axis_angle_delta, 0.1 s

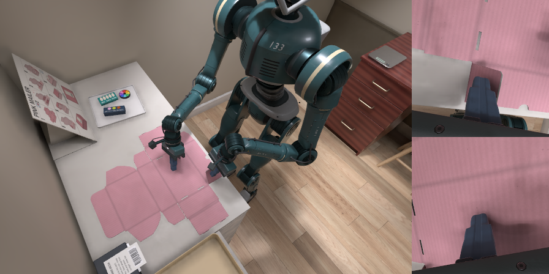R 494 -5 17, 25 35 -90, 4 -94 -35, 0. L 387 132 57, 27 -12 -96, -9 -99 9, 0. Base. Camera 737 461 977, -39 -44 -81, -79 61 5

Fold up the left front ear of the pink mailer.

right position: 0.0 0.1 -1.5; rotation: -0.67 0.71 -0.22 0.7
left position: 0.1 -1.9 -2.3; rotation: -0.94 0.23 -0.23 2.2
base: 0.0 0.0 0.0
